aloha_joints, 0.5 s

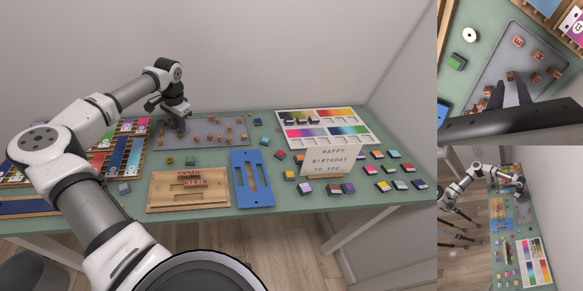R joints -42 96 94 84 84 86 11, 821 3 54, 0 0 -100, 80 61 0, 25. Torso joints 581. Base. Head -13 48. Camera 247 -17 571, 65 -15 -74, -22 -98 0
[-0.740, 1.674, 1.644, 1.473, 1.460, 1.507, 0.194, 0.23, 0.581, 0.000, 0.000, 0.000, -0.221, 0.836]

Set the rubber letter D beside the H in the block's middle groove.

[-0.734, 1.669, 1.653, 1.465, 1.471, 1.497, 0.190, 0.23, 0.581, 0.000, 0.000, 0.000, -0.221, 0.836]
